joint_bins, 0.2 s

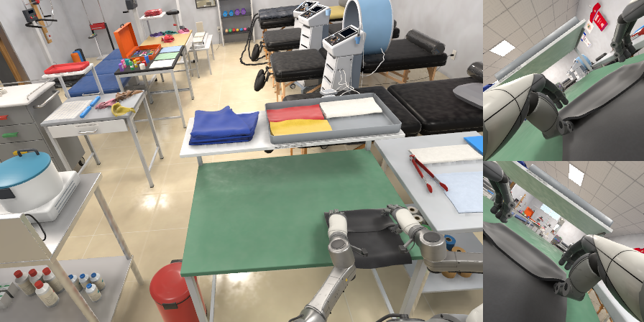R joints 41 34 -72 90 -33 -56 100, 721 -73 36, 63 7 -78, 77 9 63, 38, tips 14 24 134, 25 78 135, 6 77 135, -12 76 131. L joints 24 29 -44 90 -30 -33 72, 731 130 37, 61 -14 -78, -76 18 -63, 37, tips 14 -24 134, 25 -77 135, 7 -77 135, -11 -76 131. Torso joints 682. Base. Camera -148 493 1028, 82 0 -57, -7 -99 -10

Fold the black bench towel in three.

128 128 128 129 128 128 128 89 128 128 128 128 128 128 128 128 128 128 128 128 128 128 128 128 128 128 128 89 128 128 128 128 128 128 128 128 128 128 128 128 128 128 128 128
